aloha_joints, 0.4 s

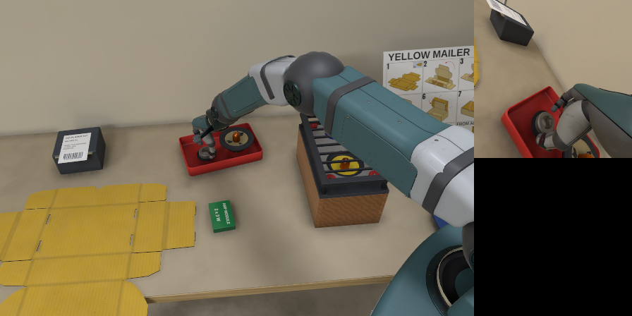R joints 16 81 53 9 0, 772 -190 47, 0 0 -100, 96 -28 0, 33, tips 15 14 124, 15 80 125, 7 44 73. Torso joints 795. Base. Camera 110 386 839, 49 -53 -69, -75 -66 -3
[0.281, 1.416, 0.920, 0.156, -0.003, 0.34, 0.015, 0.014, 0.124, 0.015, 0.080, 0.125, 0.007, 0.044, 0.073, 0.795, 0.000, 0.000, 0.000]

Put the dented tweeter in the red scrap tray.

[0.281, 1.306, 1.012, 0.176, -0.003, 0.34, 0.015, 0.014, 0.124, 0.015, 0.080, 0.125, 0.007, 0.044, 0.073, 0.795, 0.000, 0.000, 0.000]
